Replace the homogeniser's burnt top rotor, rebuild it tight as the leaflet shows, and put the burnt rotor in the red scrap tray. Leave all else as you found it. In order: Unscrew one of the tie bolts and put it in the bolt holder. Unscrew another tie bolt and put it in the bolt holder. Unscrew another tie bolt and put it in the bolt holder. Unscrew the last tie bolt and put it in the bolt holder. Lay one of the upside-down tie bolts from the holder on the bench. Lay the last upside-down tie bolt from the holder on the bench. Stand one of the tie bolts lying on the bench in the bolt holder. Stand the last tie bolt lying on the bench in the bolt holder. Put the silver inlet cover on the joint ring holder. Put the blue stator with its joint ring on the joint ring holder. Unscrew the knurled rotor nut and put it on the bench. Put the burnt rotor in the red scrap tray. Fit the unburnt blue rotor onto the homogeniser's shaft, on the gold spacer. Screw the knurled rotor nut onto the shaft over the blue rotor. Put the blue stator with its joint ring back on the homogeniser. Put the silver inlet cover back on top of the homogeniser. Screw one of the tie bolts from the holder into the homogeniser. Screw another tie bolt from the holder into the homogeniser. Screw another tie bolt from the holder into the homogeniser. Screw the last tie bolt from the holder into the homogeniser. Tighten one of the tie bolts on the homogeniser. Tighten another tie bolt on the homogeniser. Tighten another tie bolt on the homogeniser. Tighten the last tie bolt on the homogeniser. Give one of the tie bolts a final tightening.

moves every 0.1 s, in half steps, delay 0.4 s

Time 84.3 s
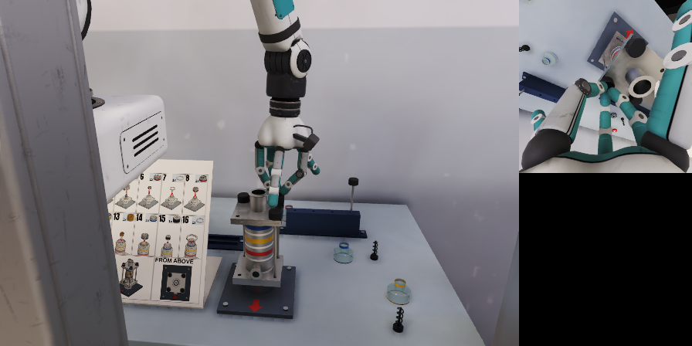C518 R510568439494600496407496537003t500491646i613464629m506509647r494507646l387463629e479419402

R496518491501456503500r503509503
R498518492499486502500m503506504
hold
Rm504505504
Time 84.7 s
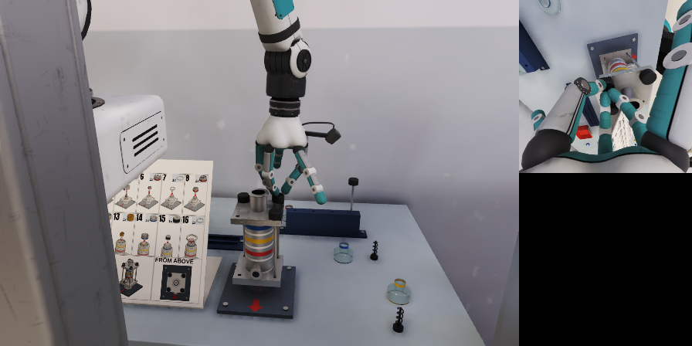C518 R510568440494600496413493452006t500489647i613464629m505510646r493509646l387463629e479419402

hold
Rm505505504
hold
R498512492m506505504
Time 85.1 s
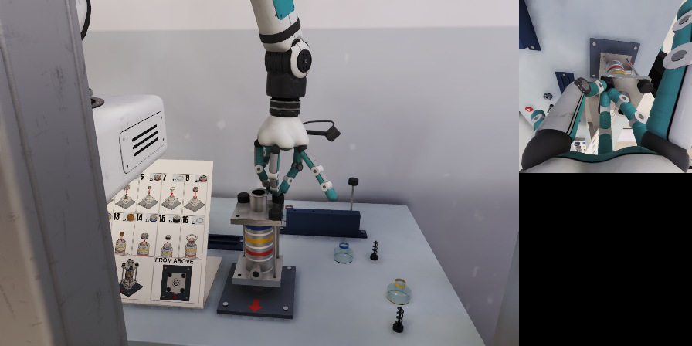C518 R510568440494600496418492443006t500489647i613464629m505510646r493508646l387463629e479419402

R499500490
R499494490498522499500m506505504r500506502
R499494493496564495500r497498499
R499496497494594494500m499497498r496494498
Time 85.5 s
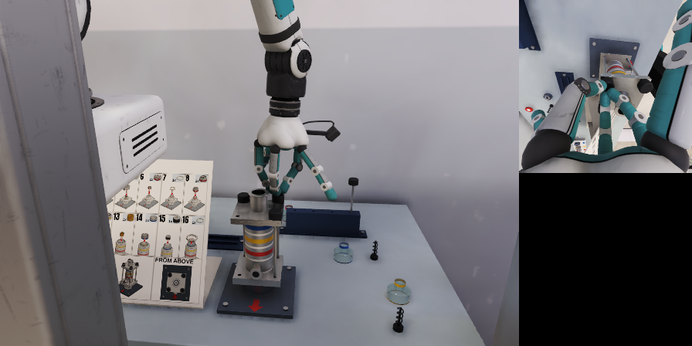C518 R510568440494600496418492443005t500489647i613464629m505509646r493508646l387463629e479419402

R498498499494606494500m498495497r498495498
R500498500494608494500m497496497r500498499
R501498498494608494500
R499498497494606494500r501499500
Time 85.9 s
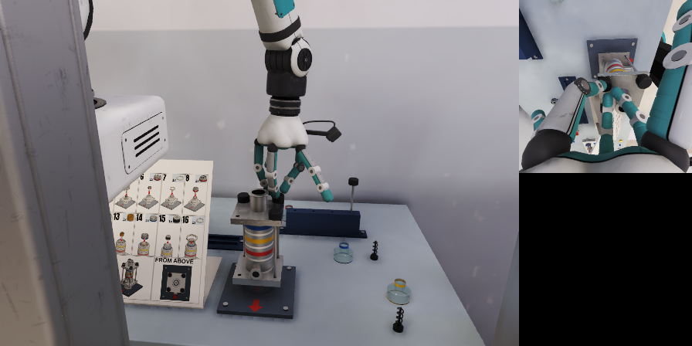C518 R510567438494600495405493470012t500489646i613464629m511514650r492512648l387463629e478418401

R499500497494606494500r502499500
R499500497493608496500m499499500
R499500497493608496500r501500500
R499498497494608494500
